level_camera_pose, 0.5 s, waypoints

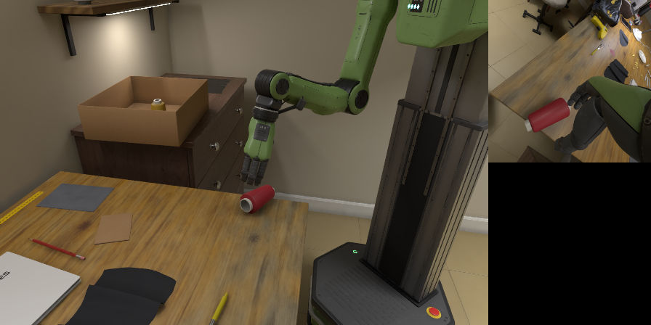R 36 450 782, -14 92 36, -19 33 -92, 66, tips 15 6 124, 21 87 126, 4 88 125, -12 88 121. Camera 1322, 0 48 88, 100 0 0
R509612445486592536481533408066t500500500i500500500m500500500r500500500

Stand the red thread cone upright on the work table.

R512614449472587541532549419066i500499500
